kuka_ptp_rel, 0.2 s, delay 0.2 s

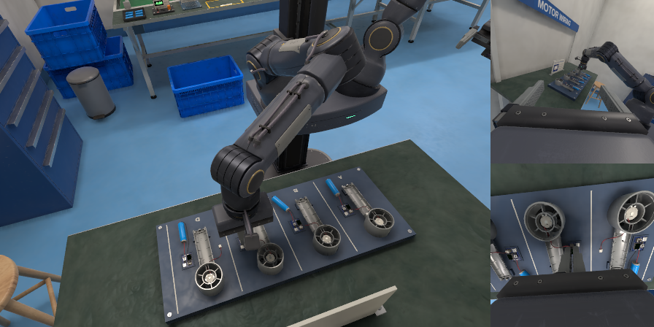R joints -14 70 -88 71 59 77 -57, 534 -422 20, -1 0 -100, 1 -100 0, 4. L joints 40 6 0 118 64 88 56, 378 233 245, 41 -91 -7, -88 -42 21, 110. Torso joints 444. Base. Camera 832 -475 575, -67 15 -72, 28 96 -6

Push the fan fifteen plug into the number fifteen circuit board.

R: PTP_REL {A1 -0.20, A2 -0.35, A3 -0.19, A4 0.06, A5 -0.25, A6 0.24, A7 0.00}
R: GRIP(6.8)
L: PTP_REL {A1 0.05, A2 -0.11, A3 -0.04, A4 0.09, A5 -0.03, A6 0.08, A7 -0.05}
